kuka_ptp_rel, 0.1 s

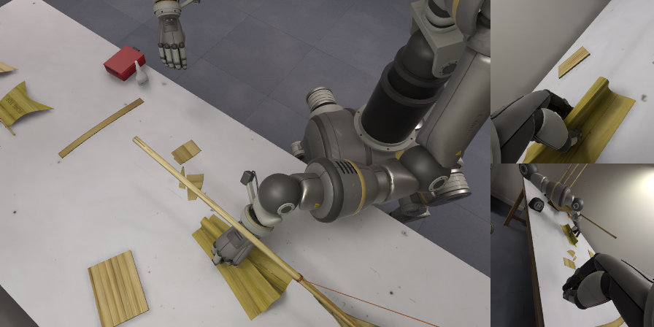R joints 64 28 -51 63 -79 72 102, 642 -94 836, -1 24 -97, -4 97 24, 0, tips 12 35 104, 18 43 106, 4 41 105, -10 42 102, -23 44 92. L joints 19 19 8 98 2 -68 26, 577 381 762, 4 2 -100, -87 -49 -4, 11, tips 12 -31 102, 19 -55 105, 5 -54 104, -8 -34 51, -18 -33 46. Torso joints 222. Camera 578 566 1466, -8 -48 -87, -99 14 1

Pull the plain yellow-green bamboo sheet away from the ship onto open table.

R: PTP_REL {A1 -0.04, A2 0.05, A3 0.01, A4 0.11, A5 0.00, A6 -0.02, A7 0.04}
R: GRIP(0.3)
L: PTP_REL {A1 -0.31, A2 -0.03, A3 0.07, A4 0.64, A5 -0.02, A6 -0.33, A7 0.05}
L: GRIP(9.3)
L: SET_thumb({thumb_x 1.0, thumb_y -10.0, thumb_z -2.5})
L: SET_index({index_x -0.9, index_y 3.7, index_z -0.9})
L: SET_middle({middle_x 0.1, middle_y 3.2, middle_z -1.2})
